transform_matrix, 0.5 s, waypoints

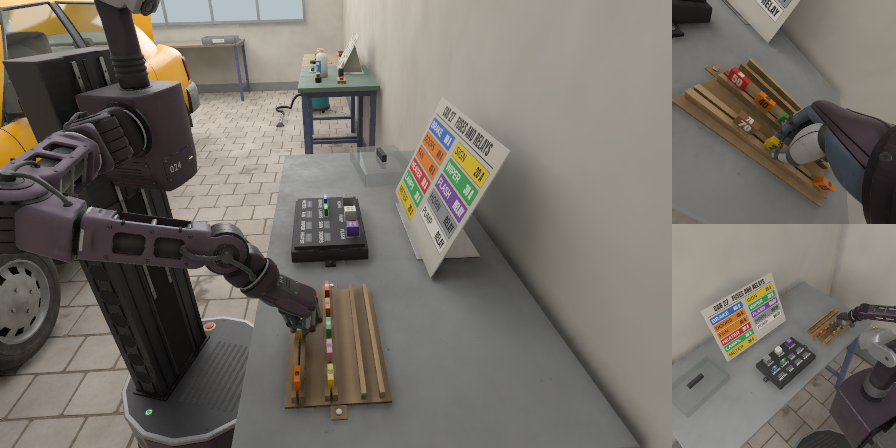R 512 -309 39, 0 0 -100, 96 29 0, 6, tips 12 30 105, 20 49 106, 5 49 106, -8 34 55, -18 33 50. Base. Camera 698 -755 526, -22 83 -51, 97 24 -2
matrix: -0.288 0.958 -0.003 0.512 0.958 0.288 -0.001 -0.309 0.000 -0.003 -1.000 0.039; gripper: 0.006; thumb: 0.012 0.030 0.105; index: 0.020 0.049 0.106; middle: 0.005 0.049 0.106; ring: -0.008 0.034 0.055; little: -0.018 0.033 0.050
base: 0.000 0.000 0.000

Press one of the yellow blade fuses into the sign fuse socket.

matrix: -0.288 0.958 -0.003 0.512 0.958 0.288 -0.001 -0.307 0.000 -0.003 -1.000 0.051; gripper: 0.000; thumb: 0.014 0.046 0.099; index: 0.019 0.042 0.103; middle: 0.005 0.043 0.103; ring: -0.008 0.034 0.052; little: -0.017 0.034 0.047
